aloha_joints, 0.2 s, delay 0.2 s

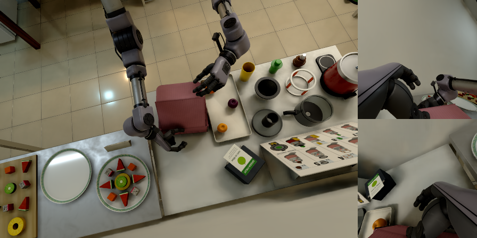R joints 29 -10 54 34 -67 28, 562 -9 87, -32 82 -48, 83 0 -56, 45, tips 15 17 125, 23 77 126, 5 77 125, -11 40 66, -27 37 60. L joints -20 -3 127 63 -48 -16, 411 72 264, 29 -82 -49, -86 0 -51, 58, tips 15 -10 124, 24 -83 125, 5 -83 125, -11 -40 66, -27 -37 59. Torso joints 559. Base. Camera 750 48 938, -31 -7 -95, 7 99 -10
[-0.346, -0.047, 2.223, 1.104, -0.842, -0.273, 0.60, 0.015, -0.010, 0.124, 0.024, -0.083, 0.125, 0.005, -0.083, 0.125, -0.011, -0.040, 0.066, -0.027, -0.037, 0.059, 0.503, -0.169, 0.937, 0.598, -1.166, 0.481, 0.47, 0.015, 0.017, 0.125, 0.023, 0.077, 0.126, 0.005, 0.077, 0.125, -0.011, 0.040, 0.066, -0.027, 0.037, 0.060, 0.559, 0.000, 0.000, 0.000]

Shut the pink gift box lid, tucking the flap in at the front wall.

[-0.392, 0.038, 2.095, 1.459, -0.710, -0.666, 0.60, 0.014, -0.011, 0.124, 0.024, -0.083, 0.125, 0.005, -0.084, 0.125, -0.011, -0.040, 0.066, -0.027, -0.037, 0.059, 0.470, -0.172, 0.990, 0.587, -1.179, 0.498, 0.47, 0.015, 0.017, 0.124, 0.023, 0.077, 0.126, 0.005, 0.077, 0.125, -0.011, 0.040, 0.066, -0.027, 0.037, 0.059, 0.559, 0.000, 0.000, 0.000]
